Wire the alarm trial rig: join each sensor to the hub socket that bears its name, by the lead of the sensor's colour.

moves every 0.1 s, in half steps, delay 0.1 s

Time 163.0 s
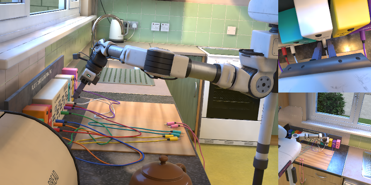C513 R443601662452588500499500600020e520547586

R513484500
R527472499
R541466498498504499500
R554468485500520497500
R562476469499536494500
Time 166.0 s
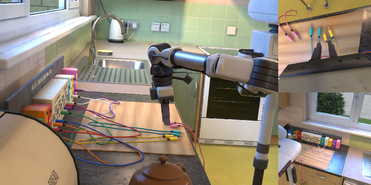C513 R531599582517599501507500400023e588542521

R500506500
hold
hold
hold
R501506498501500493500
R504512498501498486497
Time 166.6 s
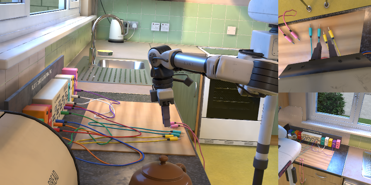C513 R531600582518598501507500400023e588543521

R507520498502496473500
R508524496502494466500e459494512
R507528498504494467500e461496512
R507526498503496474500
R504524498501498486500
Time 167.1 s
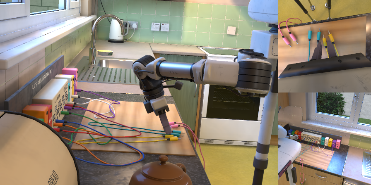C513 R533606582543590505511500401020e580543523

R501522498499498494500
R500516500
R500510500500500500481
hold
hold
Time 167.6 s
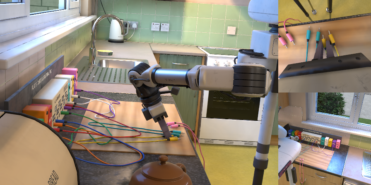C513 R533610582547588506512500401011e577546523

hold
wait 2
R501494498
R506482499
R516462503
R525448505500498500500
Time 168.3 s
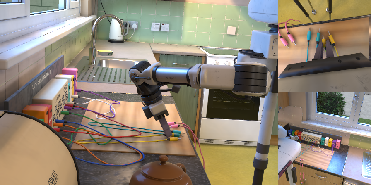C513 R534607582546588506512500401011e577545523

R519446505500486500500
R505456507501472498500
R475472508501452498500e514478501
R450486508500436500500e505482504
R437494507500428500500e504490501
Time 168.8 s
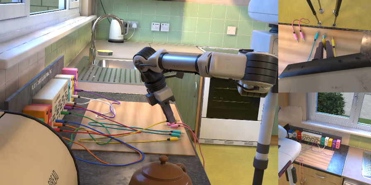C513 R534596583544588518538500408011e583539523

R431496508502426501500e504492501
R431496508502424501500e507490501
R431496508502424501500e509488502
R430496507500424503500
R430496507500424503500
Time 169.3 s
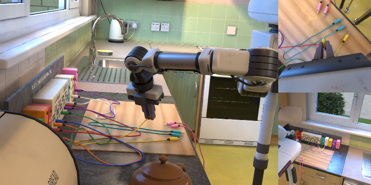C513 R515595586522588542589500454011e584536524

R431496508502424501500
R431496508500426500500e503496500
R431496508500426500500e498502499
R431496508500424503500e496498502
R430496507500424503500e492496504
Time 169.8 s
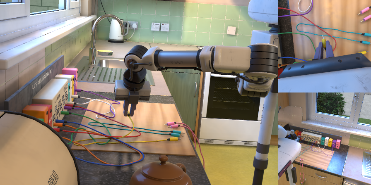C513 R496594588490588546597499522011e585533524

R431496508502424501500e482498506
R431496508500424500500e471496510
R431494508500424500500e461500512
R431494508502424501500e452500517
R431496508500424503500e442502523
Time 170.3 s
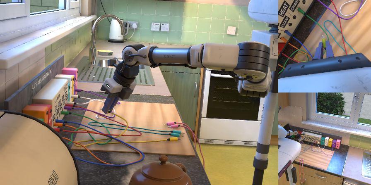C513 R478593590463589528560499580011e578533527

R432496506499426502500e432504529
R432500506500430500500e428492539
R434508505500444500500e432488545
R438514503500462500500
R446516499500480500500
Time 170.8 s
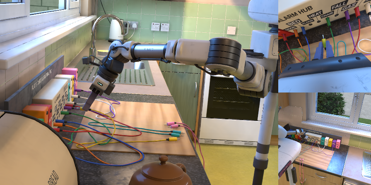C513 R460594592454589502504500600011e561532536

R457516498
R470512499
R482504500
R490500500
hold
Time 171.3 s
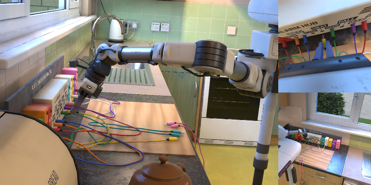C513 R451597591454589499499500600011e552534541

hold
hold
R499502502
R497506500
R494514498
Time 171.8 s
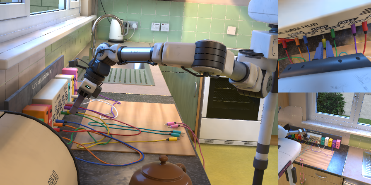C513 R450597591453589499499500600011e552535541

R491518498
R488516498
R487510500
R486506499
R486502499
